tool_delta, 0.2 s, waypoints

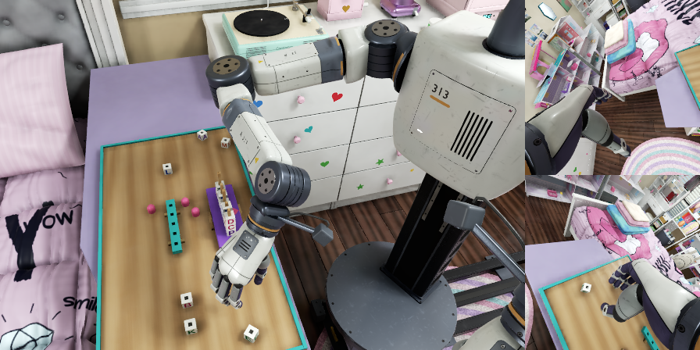R -23 668 351, 0 100 0, -68 0 -74, 42, tips 15 18 124, 21 75 125, 4 75 125, -13 75 122, -28 78 109. L 178 453 105, 0 100 0, 77 0 64, 96, tips 15 12 123, 21 -106 124, 4 -106 125, -13 -107 122, -28 -104 102. Base. Camera 1546, 1 72 70, 100 -1 0

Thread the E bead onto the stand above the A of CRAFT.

R528519536500500484501t499500500m500500500r500500500l500500500 L500500500
